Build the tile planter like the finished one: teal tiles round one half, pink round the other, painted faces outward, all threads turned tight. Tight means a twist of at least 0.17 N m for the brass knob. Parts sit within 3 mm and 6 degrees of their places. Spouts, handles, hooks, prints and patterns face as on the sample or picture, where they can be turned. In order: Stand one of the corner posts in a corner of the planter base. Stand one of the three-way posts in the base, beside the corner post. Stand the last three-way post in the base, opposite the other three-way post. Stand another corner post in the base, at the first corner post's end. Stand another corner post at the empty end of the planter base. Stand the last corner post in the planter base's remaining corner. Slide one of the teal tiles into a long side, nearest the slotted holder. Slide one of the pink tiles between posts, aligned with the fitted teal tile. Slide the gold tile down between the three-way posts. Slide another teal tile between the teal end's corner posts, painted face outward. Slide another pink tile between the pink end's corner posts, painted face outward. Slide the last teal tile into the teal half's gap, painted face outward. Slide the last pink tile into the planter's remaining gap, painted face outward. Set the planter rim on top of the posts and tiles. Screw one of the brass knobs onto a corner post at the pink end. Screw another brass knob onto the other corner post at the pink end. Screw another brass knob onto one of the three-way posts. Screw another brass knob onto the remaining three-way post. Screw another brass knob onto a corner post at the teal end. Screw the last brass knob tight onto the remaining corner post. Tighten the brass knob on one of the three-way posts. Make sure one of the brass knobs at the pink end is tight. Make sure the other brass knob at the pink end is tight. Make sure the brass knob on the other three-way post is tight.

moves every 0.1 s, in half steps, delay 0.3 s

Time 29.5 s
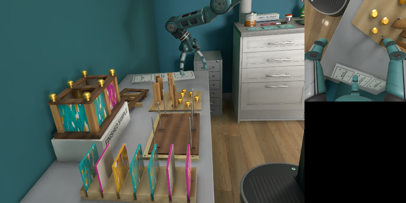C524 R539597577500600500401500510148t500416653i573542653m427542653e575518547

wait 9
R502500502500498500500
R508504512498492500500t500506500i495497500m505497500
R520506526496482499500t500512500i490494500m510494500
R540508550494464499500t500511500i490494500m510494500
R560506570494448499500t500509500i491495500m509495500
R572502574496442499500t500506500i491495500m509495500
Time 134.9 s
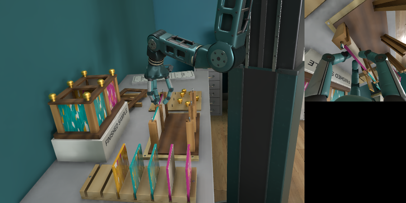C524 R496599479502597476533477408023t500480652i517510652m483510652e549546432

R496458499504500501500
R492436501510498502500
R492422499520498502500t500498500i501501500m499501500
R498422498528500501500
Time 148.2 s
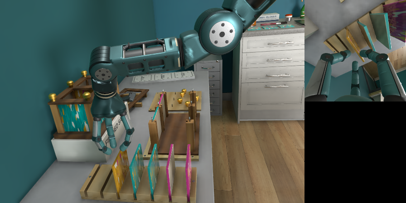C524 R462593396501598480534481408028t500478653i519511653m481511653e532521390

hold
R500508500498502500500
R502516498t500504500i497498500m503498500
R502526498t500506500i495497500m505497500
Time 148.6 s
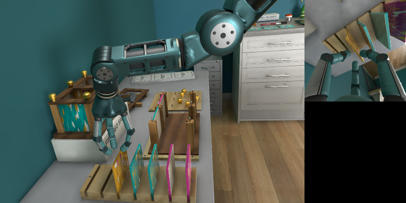C524 R462593396501598479534480408028t500478653i519511653m481511653e533522391

R502534498t500506500
R500530498t500506500i495497500m505497500
R500520500t500506500i495497500m505497500
R500508500t500506500i495497500m505497500
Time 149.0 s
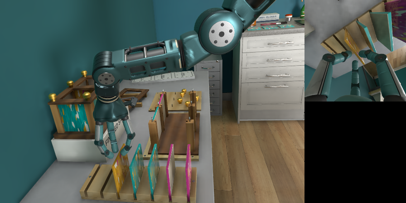C524 R463597396501598478533479408020t500482653i516509653m484509653e532521391

Rt500501499i499499499m505497499
Rm506497499
Rm506497499
R500502500
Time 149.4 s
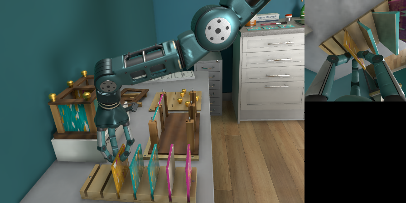C524 R463600396501598478533479408010t500488653i513507654m488507653e530519391

Ri497498499m502499499
Rt500508496i487493493m511494492
Rt500515492i478487486m520488485
R500494500t500519489i473484480m526485479
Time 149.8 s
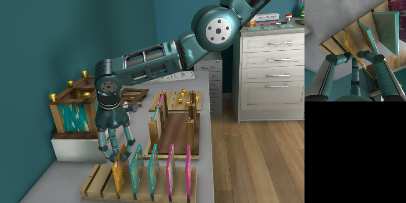C524 R463601395501598478533479408009t500487652i514508653m492505653e530519391

R498484500
R498462500m524486481
R500432500
R500406500
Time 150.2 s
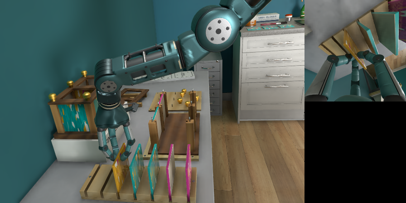C524 R463600395501598478533479408002t500493650i513507652m494503651e531519391

R502398500
R502402502498506500500
R505416507495518503500
R508440514490534508500
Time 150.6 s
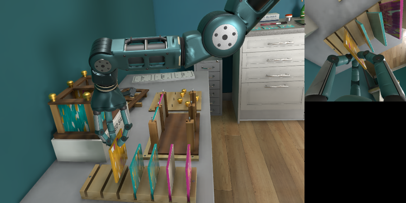C524 R463585395501598478533479408002t500493649i513507652m494503651e534523391

R516468521485550514500
R523488529483562515500
R525496533483566515500
R525500533481568517500
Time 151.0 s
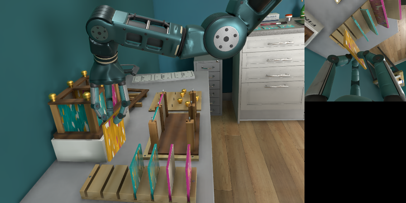C524 R464570397492596475518476405002t500493649i513507652m494503651e535524392

R525500533481568517500
R526502533481568517500
R526502535481566517500
R526504535481566517500
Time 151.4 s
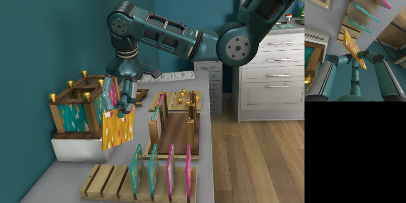C524 R468569404468590472476463410002t500493649i513507652m494503651e543530395

R526504533481566517500
R526506533481568517500
R526506533479566516500
R526504533479566516500
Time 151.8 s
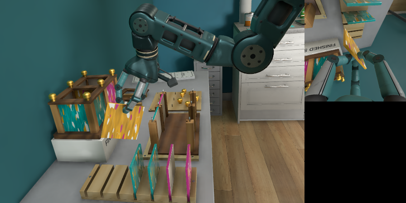C524 R473570411445582481444448436002t500493649i513507652m494503651e553536398

R525502531477566516500
R525502531477566514500
R525500531475566512500
R525498531474568511500
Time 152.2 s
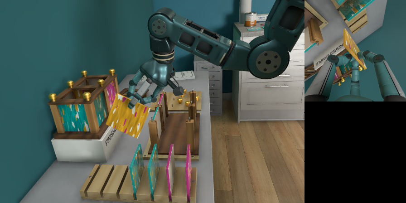C524 R478571418431573500430433476002t500493649i513507652m494503651e563541398

R525498531474568511500
R520498526478554508500
R512498514487528504500
hold
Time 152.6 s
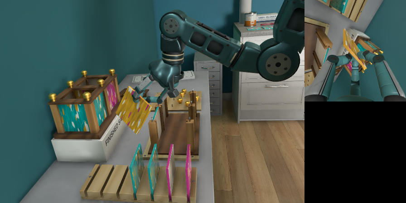C524 R483571425430568521435427522002t500493649i513507652m494503651e569543398

R500500500
hold
R503498505496512501500
R513494517485538503500
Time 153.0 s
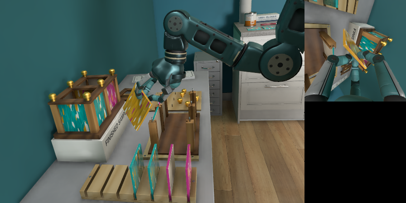C524 R485570428433568528443428539002t500493649i513507652m494503651e571543398

R521492528477558506500
R525492533473566505500
R525492533473566505500
R525490533473566503500
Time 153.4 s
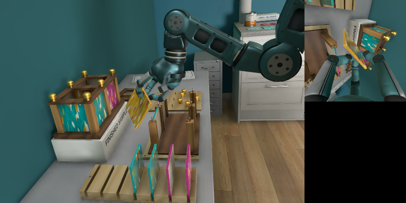C524 R486570430437570535452430553002t500493649i513507652m494503651e571543398

R525490533471566501500
R525488533471566501500
R524488535472566499500
R524486535472566497500
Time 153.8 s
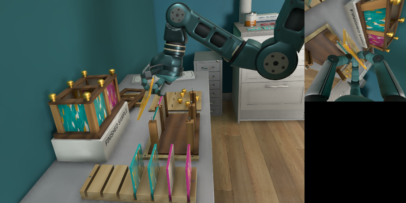C524 R492568438455576546486443581002t500493649i513507652m494503651e570543400

R526486537472566497500
R526486537472568495500
R526486537472566495500
R526486537472566495500
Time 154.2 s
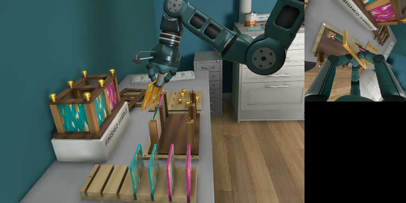C524 R498566445478586545526460588002t500493649i513507652m494503651e566541405

R528488536473566493500
R526490535471566493500
R523496533470564495500
R521502530472562495500
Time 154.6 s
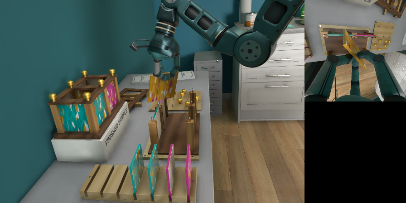C524 R504564452501595532564475573002t500493649i513507652m494503651e562537412

R516508523479552494500
R510510512486532498500
R506510503494514499500
hold
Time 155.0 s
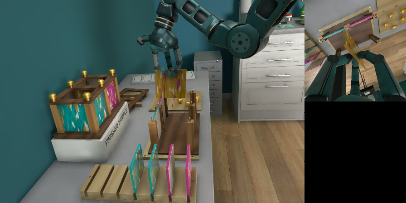C524 R509564458515599508589483541002t500493649i513507652m494503651e560534420

hold
hold
hold
hold
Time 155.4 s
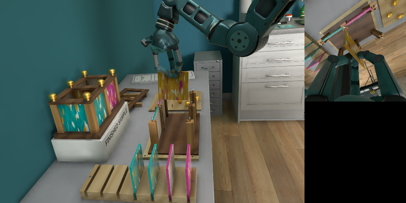C524 R510565459516599502593484533002t500493649i513507652m494503651e560533422

R500500500
R500504500
R500508498
R500510498500500498500
R500510498
R500508498
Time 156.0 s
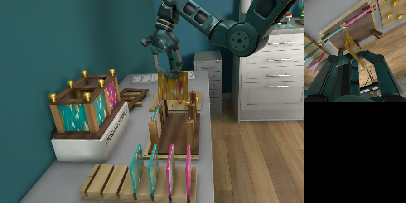C524 R509566459516599502593484533002t500493649i513507652m494503651e560533422

R500508498500502500500
R500508500500502498500
R500508500
R500508500
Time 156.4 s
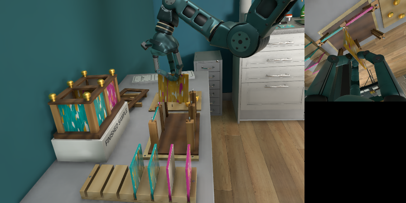C524 R510568458517598502593483533002t500493649i513507652m494503651e560534421

R502508500
R502506500
R502504500
R502502498
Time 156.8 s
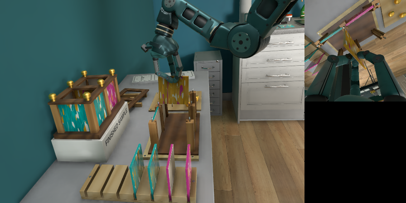C524 R509570458518598502593482532002t500493649i513507652m494503651e560534421

R504500499
R504500499
hold
R502504498
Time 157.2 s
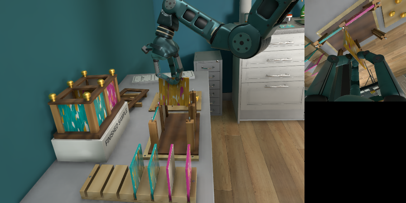C524 R510571458518598502593482532002t500493649i513507652m494503651e561534420

R500506500
R500510500500500498500
R498506502
R498502500
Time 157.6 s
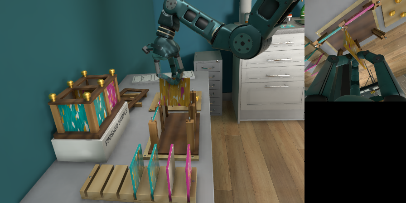C524 R510572458518598502593482532002t500493649i513507652m494503651e561535420

hold
hold
hold
hold
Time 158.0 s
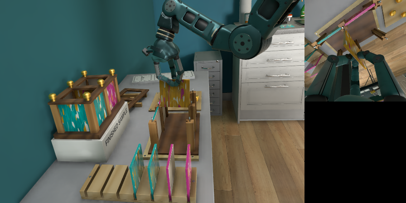C524 R510573458519598502593481532002t500493649i513507652m494503651e561534420

R498506502499500496500
R494512501499500494500
R492520501499500494500
R494526501
R496542501
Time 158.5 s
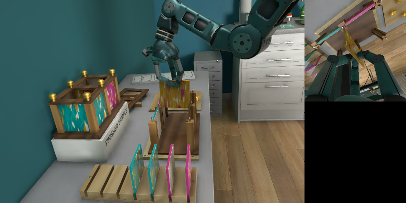C524 R510574458521598502592480532002t500493649i513507652m494503651e561534420

R500554500
R500562498
R500562500500500500500
R500558500
